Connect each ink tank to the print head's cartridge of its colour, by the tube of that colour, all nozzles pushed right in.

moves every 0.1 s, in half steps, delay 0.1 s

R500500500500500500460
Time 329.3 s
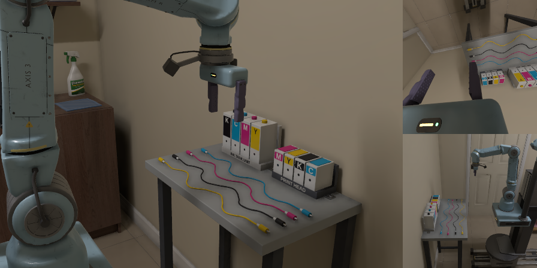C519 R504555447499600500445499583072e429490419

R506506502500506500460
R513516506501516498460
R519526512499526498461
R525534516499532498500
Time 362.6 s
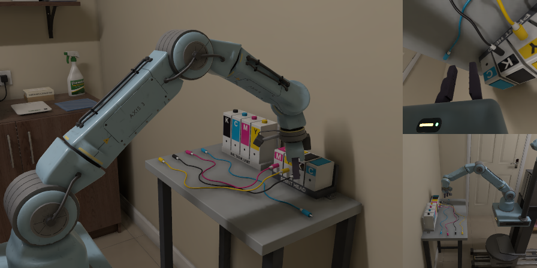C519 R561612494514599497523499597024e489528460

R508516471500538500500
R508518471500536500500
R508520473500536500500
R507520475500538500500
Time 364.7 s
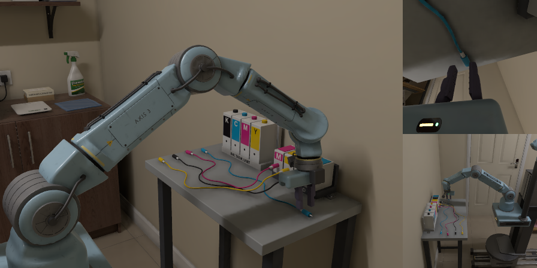C519 R566626478506599487589500545024e494537465

R501516498500488500500
R501522498
R500520500
R499512502
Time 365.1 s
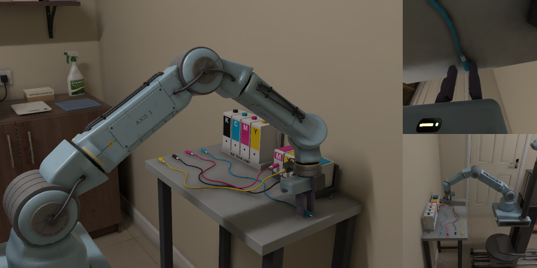C519 R566630477507599488586500551024e495538464

R500506500
hold
R500504500500500500476
hold
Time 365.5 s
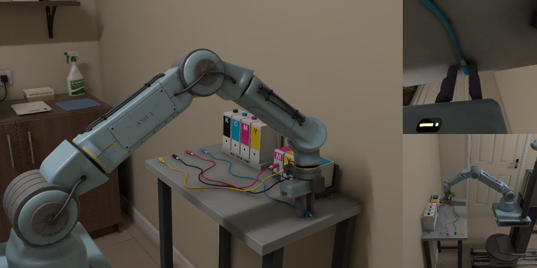C519 R566631477507599488586500551024e495539465

hold
hold
hold
hold
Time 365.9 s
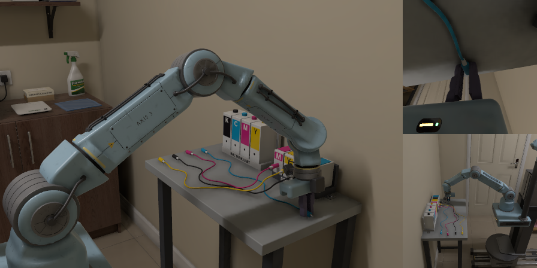C519 R566631477507599488586500551011e495539465

R502502501
R502496501
R501488502500496500500
R501478504500486500500
R500474508500478500500
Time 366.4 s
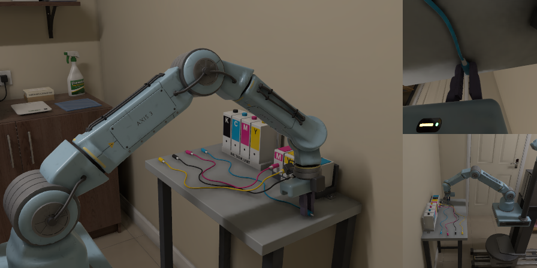C519 R566630478507599488585500552011e495538464

R499474510500472500500
R499478512500466500500
R498480514500464500500
R499480516500462500500
